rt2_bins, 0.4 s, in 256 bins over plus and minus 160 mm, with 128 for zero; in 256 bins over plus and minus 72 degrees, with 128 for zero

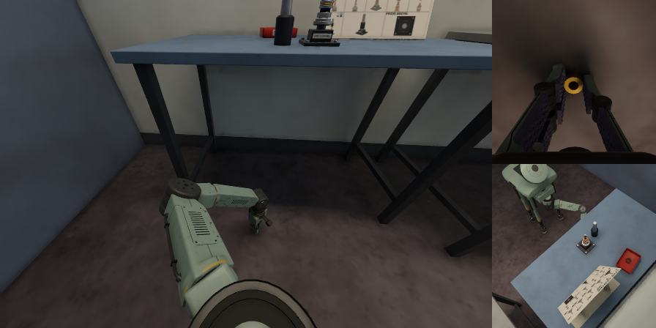R 688 -11 20, 0 0 -100, 78 -63 0, 19. Base. Camera 240 7 863, 75 7 -66, 9 -100 0

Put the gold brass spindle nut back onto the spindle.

0 128 127 150 128 128 137 255 128 128 128
